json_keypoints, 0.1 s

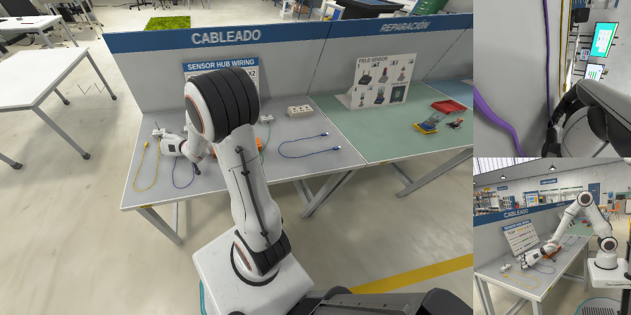R 701 30 7, 74 -38 -56, 46 89 0, 0, tips 24 53 154, 26 82 156, 9 61 97, -14 57 87, -30 57 78. Base. Camera 5 115 658, 53 -35 -77, -55 -84 0
{"arm": {"points": [612.3, 75.2, 73.6, 696.2, 20.7, 6.6, 705.3, 38.5, 6.6], "thumb": [24.1, 52.6, 153.8], "index": [25.7, 81.5, 156.3], "middle": [9.4, 61.1, 96.9], "ring": [-14.0, 57.0, 86.9], "little": [-29.9, 57.3, 78.4]}, "base": [0.0, 0.0, 0.000]}

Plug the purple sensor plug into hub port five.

{"arm": {"points": [611.5, 74.5, 71.2, 695.1, 19.8, 4.0, 704.3, 37.6, 3.9], "thumb": [25.8, 60.2, 150.3], "index": [27.4, 72.0, 151.8], "middle": [9.4, 61.1, 93.1], "ring": [-13.9, 58.0, 82.9], "little": [-30.0, 58.3, 75.4]}}
